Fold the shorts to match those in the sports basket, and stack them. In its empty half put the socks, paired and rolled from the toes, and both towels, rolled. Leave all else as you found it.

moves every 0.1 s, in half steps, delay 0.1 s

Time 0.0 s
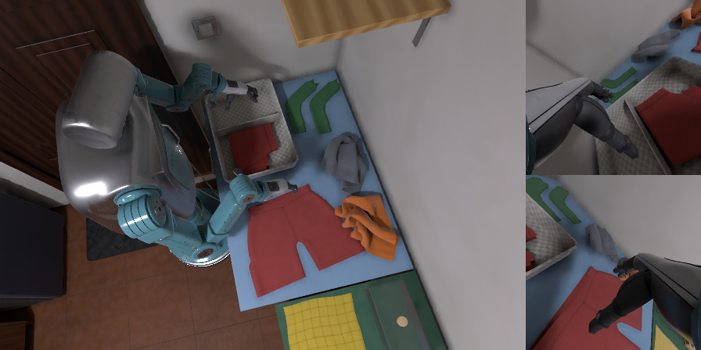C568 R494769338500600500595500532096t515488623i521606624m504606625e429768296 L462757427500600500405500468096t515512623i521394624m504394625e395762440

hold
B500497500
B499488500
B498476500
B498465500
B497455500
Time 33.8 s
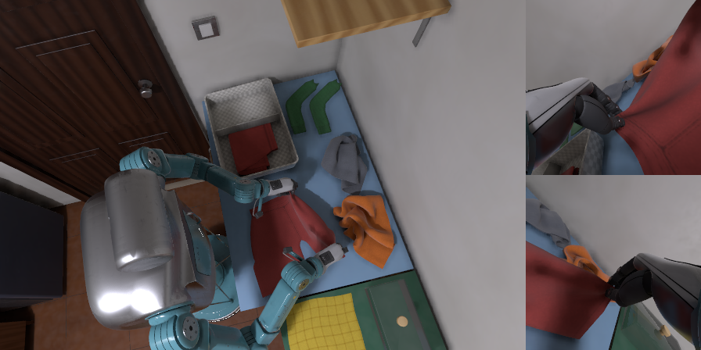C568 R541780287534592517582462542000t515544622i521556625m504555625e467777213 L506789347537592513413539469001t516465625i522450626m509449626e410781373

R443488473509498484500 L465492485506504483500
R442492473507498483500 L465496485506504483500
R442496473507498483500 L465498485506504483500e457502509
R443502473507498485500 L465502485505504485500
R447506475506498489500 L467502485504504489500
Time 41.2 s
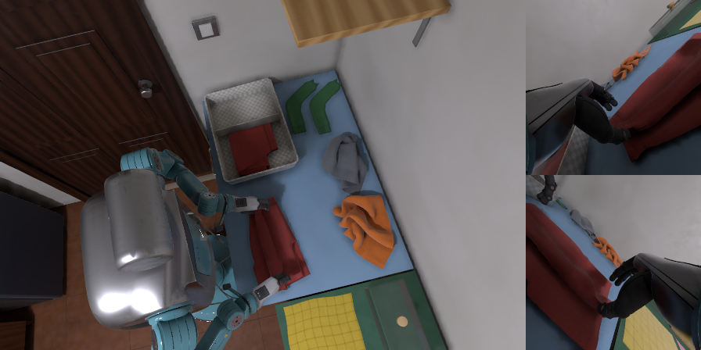C568 R493799265536591520579459546050t515514624i521580626m504579625e416770183 L476798332537593507409538485051t515486624i521421626m504420625e386781376

Lt501499500i500499500
Lt521488500i501490500m500493501
Lt546467491i503465493m500477503
Lt553445474i505445478m500446492
Lt532432458i505449472m500442482
Lt499438457i503471479
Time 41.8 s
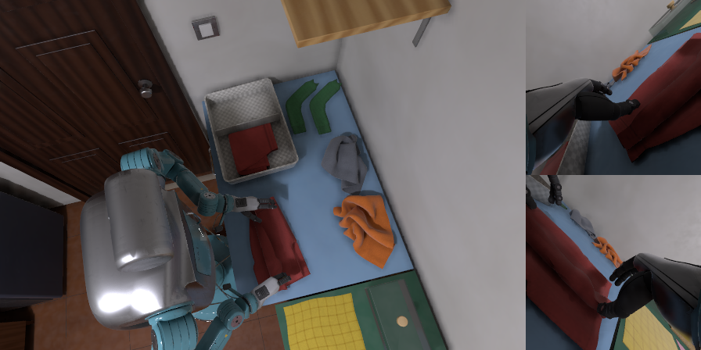C568 R493799265536591521579459546050t515514624i521580626m504579625e416770183 L476798332537593507409538485053t567448611i524377615m504382626e386781376

Lt485461472i501489490m500477482
Lt491486489i500498498m500494495
Lt497497498i499511508m501504503
Lt502502502i498535515m501526514
Lt502503503i497552508m501548511
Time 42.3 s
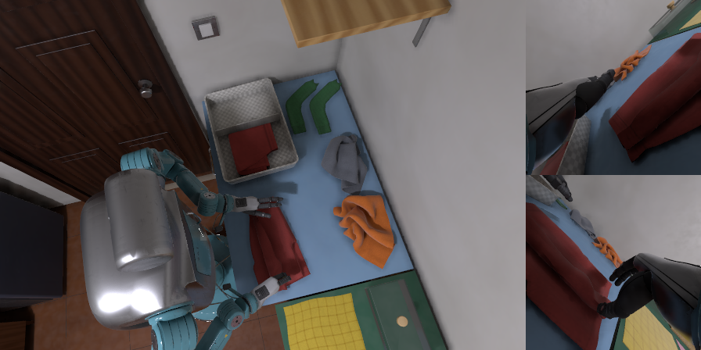C568 R493799265536591521579459546050t515514624i521580626m504579625e416770183 L476798332537593507409538485019t562400576i525372608m505360613e386781376

Lt501503503i498545499m500553500
Lt501502502i499528492m500538491
Lt502502500i500511494m500518492
Lt501502501
hold
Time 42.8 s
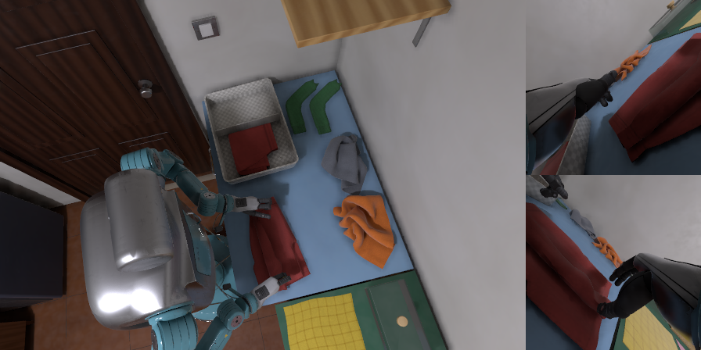C568 R493799265536591521579459546050t515514624i521580626m504579625e416770183 L476798332537593507409538485000t564403579i523419605m505415611e386781376

Rt501500500i501501500
Rt521511500i501514499m500507502
Rt546533491i502531495m500523503
Rt552555474i504550481m500554492
Rt532568458i505547475m500558482
Rt499562457i503528482m501542481
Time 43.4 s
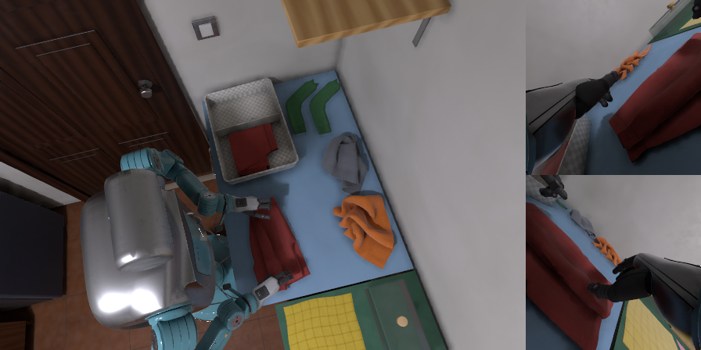C568 R493799265536591520579459546051t567552611i524620616m504617625e416770183 L476798332537593507409538485000t564405580i523420605m505416611e386781376

Rt485540471i502512490
Rt490514490i501505495m500510491
Rt497502499i500492505m500500499
Rt502497502i498468512m500478510
Rt503496503i497449507m500451512
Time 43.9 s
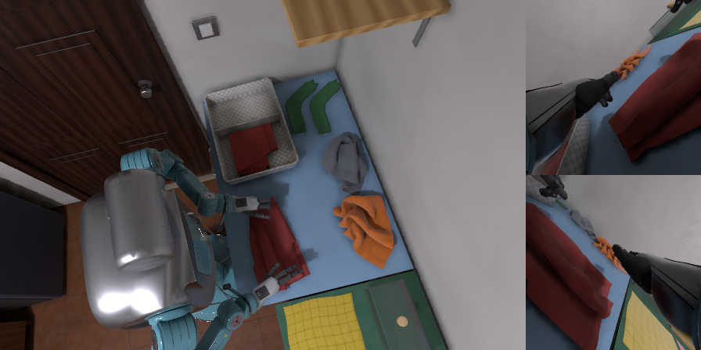C568 R493799265536591521579459546028t561600576i527639602m504649607e416770183 L476798332537593507409538485000t564405580i523420605m505416611e386781376

Rt503496503i497455499m500447503
Rt502497503i499472492m500460493
hold
hold
Rm500498499
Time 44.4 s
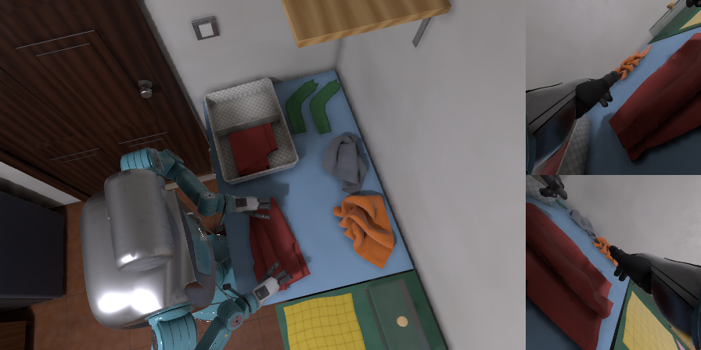C568 R493799265536591521579459546000t564596580i523581605m505585612e416770183 L476798332537593507409538485000t564405580i523420605m505416611e386781376

hold
R500502500 L500502500
Re503488499 L500502500499500502500e499486502
Re500480500 Le495474503
Re494476504 Le491468501
Re489476507 L500504500e487466500
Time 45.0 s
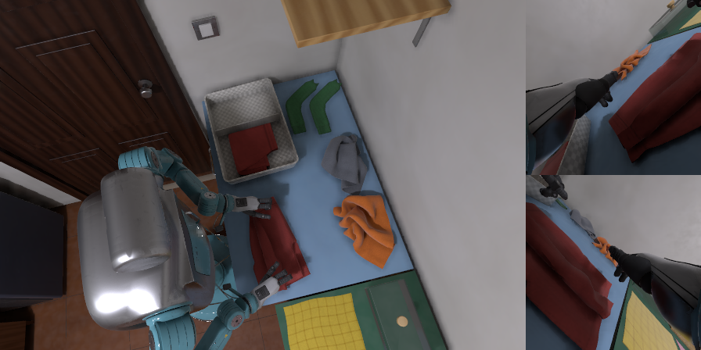C568 R493799265536591520579459546000t564596580i523581605m505585611e416768183 L476798332536593507408537485000t564405580i523420605m505416611e386778376

R500502500e489472509 Le488462498
Re488468511 Le488458498
Re490468511 Le489456496
R500500500e490468511 Le490458497
Re492470512 L500500500e491462495
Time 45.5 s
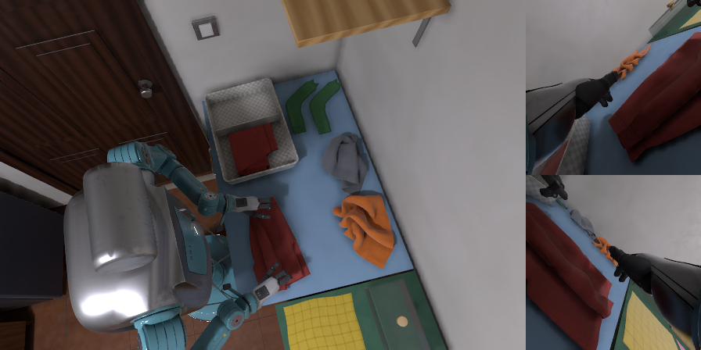C568 R493799265536591520579459546000t564596580i523581605m505585611e412759186 L476798332536593507408537485000t564405580i523420605m505416611e383766376

Re492474512 Le493466496
Re493476510 L500498500e494470494
R500498500e495480509 Le495476496
Re496486505
hold
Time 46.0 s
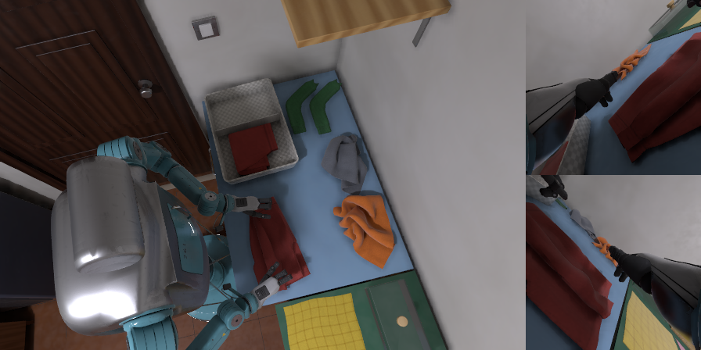C568 R493799265536591521579459546000t564596580i523581605m505585611e411754188 L476798332536593507408537485000t564405580i523420605m505416611e381760374

hold
hold
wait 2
R504502508 L500502500501500498500
R510504516 L500506500
R515508526 L501510498501502498500
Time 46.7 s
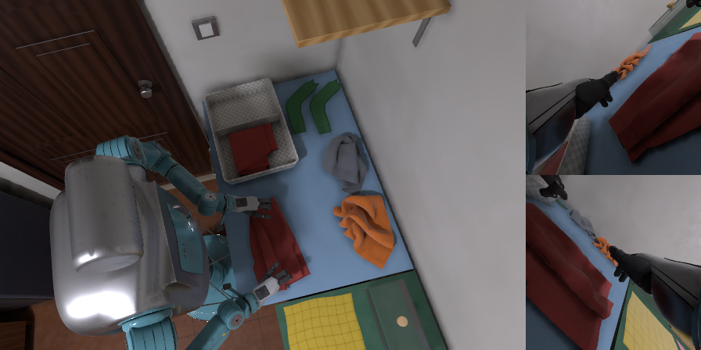C568 R493799265536591521579459546000t564596580i523581605m505585611e411753189 L477798332537593507409538485000t564405580i523420605m505416611e381759374

R517510531500502500500 L503514499499504497500
R517514531 L503518499499504497500
R514516530499502502500 L502520501501504498500
R510518522 L501520498501504496500
R505520518500502500500 L501520498499504496500
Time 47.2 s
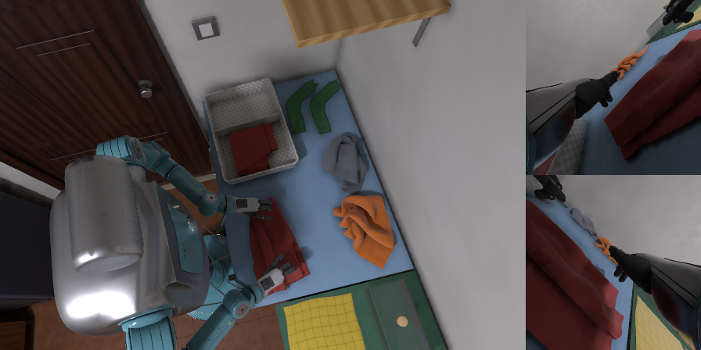C568 R497802273535591520580460545000t564596580i523581605m505585611e415758197 L477802332539592506409539487000t564405580i523420605m505416611e381759374

R501522515 L498522499
R498524512 L497526501500502500500
R495530509 L496530499
R492536504 L495532496
R489528501 L490524497e497498495
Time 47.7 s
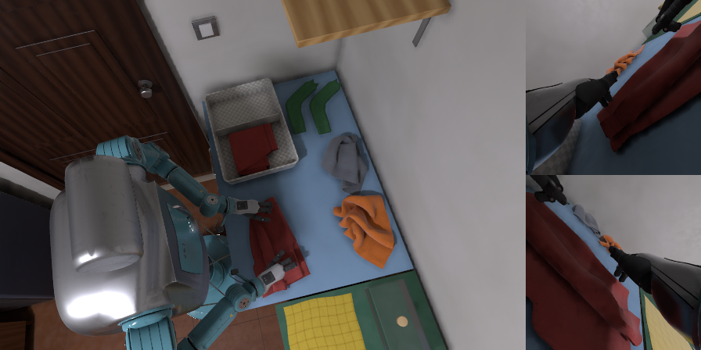C568 R497809276536591519580460544000t564596580i523581605m505585611e413760203 L477808331540591505409541490000t564405580i523420605m505416611e380759373

R486514498 L489514496501502498500
R479504493502502501500 L485504495
R473502487 L478502491500502500500
R469498486500500500500 L474498490500504500500
R467496485 L472500489
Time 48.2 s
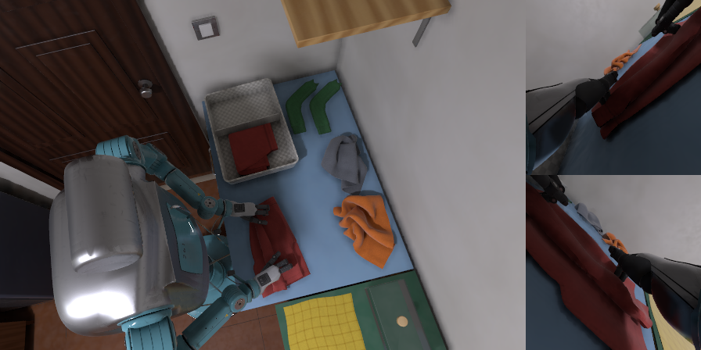C568 R493813275535591520581460543000t564596580i523581605m505585611e407759205 L473812330541591505409541491000t564405580i523420605m505416611e377759372

R467498485 L474498490500504500500
R469498486 L475498492
R471496486 L477496493500504500500
R471492486 L477494493500506500500
R470490488 L477492493
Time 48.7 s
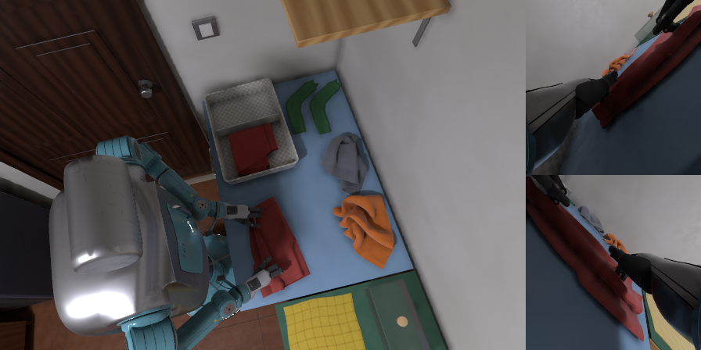C568 R484811271535591520580459544000t564596580i523581605m505585611e397755202 L466811327541591503409541494000t564405580i523420605m505416611e371757373

R472490489 L479490493500504500500
R478492491 L483492494500504500500
R483492493 L489494496
hold
L498500499
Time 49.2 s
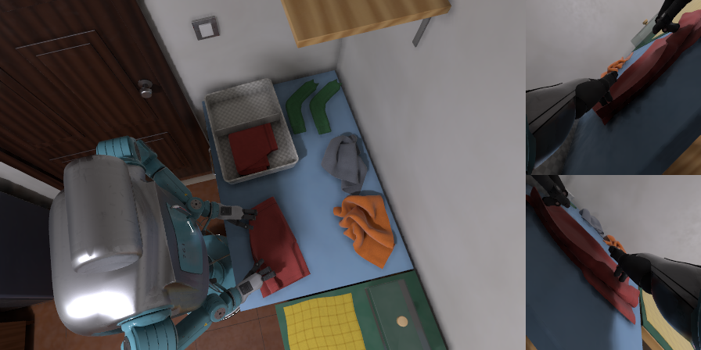C568 R478809268535591520580460544000t564596580i523581605m505585611e392751201 L461809326541591502409541497000t564405580i523420605m505416611e369756374

hold
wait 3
R505496497
R512494495 L499500497500502500500
R519492493499500502500 L497502497
R521492492 L494502498499502502500
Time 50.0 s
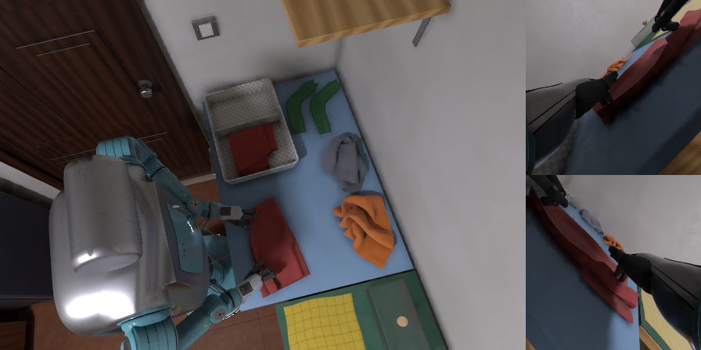C568 R479808268535592520580460544000t564596580i523581605m505585611e395752199 L461809325541591501409541498000t564405580i523420605m505416611e369756374

R524492491499500504500 L492504498
R526494491 L492504498
R524496491497500501500 L491504495500502500500e501498504
R524498491 L489504494
R524500491499500502500 L489504496500502500500
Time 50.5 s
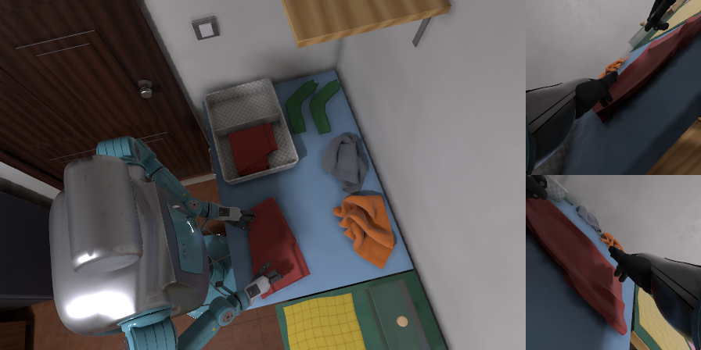C568 R485807266533592518581462544000t564596580i523581605m505585611e401753195 L459810325541591501409541499000t564405580i523420605m505416611e368755375

R526502491499500504500 L489506496500504500500
R525508493 L487506496
R525514493497500503500 L485506495500504500500
R516518495 L480506496500504500500
R506520496499500504500 L481506494500504500500
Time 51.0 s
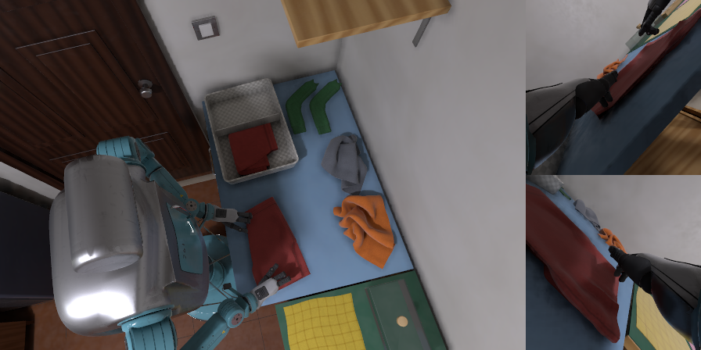C568 R492809264531594517582465545000t564596580i523581605m505585611e410754192 L455812323541591499409541502000t564405580i523420605m505416611e366754376

R496520494 L481506494500504500500
R487518494 L483504494500504500500
R482510492 L489502496
R480502491e481492494
R478500489e480490491 L498498499
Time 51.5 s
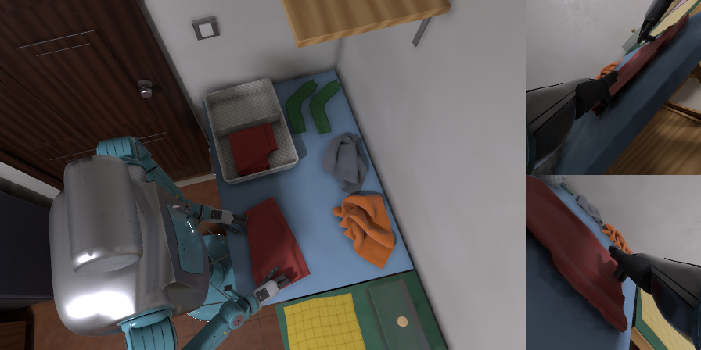C568 R489813262530594517583466545000t564596580i523581605m505585611e407754192 L451813322541591498409541504000t564405580i523420605m505416611e364754376

R476500488e477488495 L500496500
R473500487e472488495 L500496500
R472500489e472488497 L500496500
R474500490e473488498 L500494500
R475500488e473486498 L500492500
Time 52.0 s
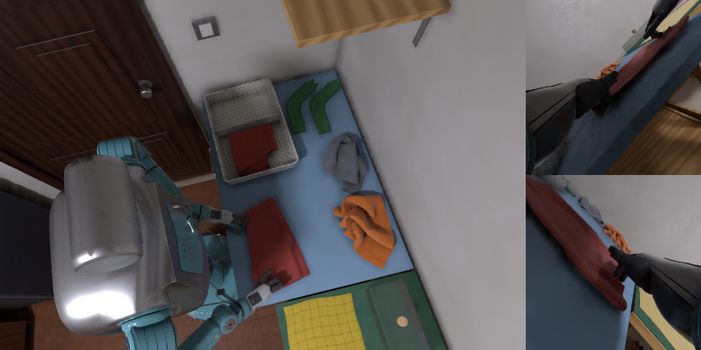C568 R483813259530594517583466545000t564596580i523581605m505585611e402751191 L451812322541591498409541504000t564405580i523420605m505416611e364753376

R475500488e473486498 L500492500
R476498490e475486498 L499492502
R476498490e475486498 L499488502
R476498490e475486498 L501486503
R482498492e479488500 L501488503
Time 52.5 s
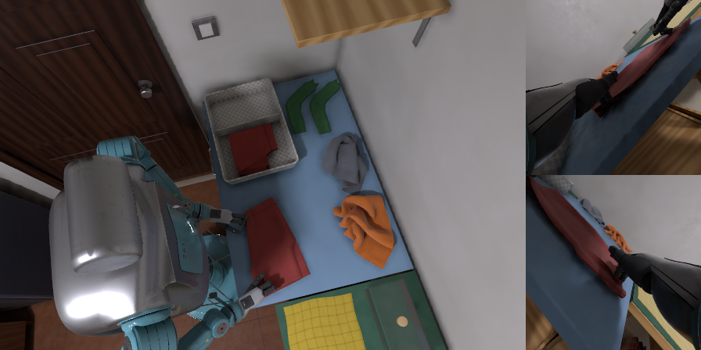C568 R477812256530594517583466545000t564596580i523581605m505585611e395747190 L451809322541591498409541504000t564405580i523420605m505416611e364753377

R487498494e485492501 L501492503
R492498498e492496499 L501494503
Re498498499
R500500500
hold
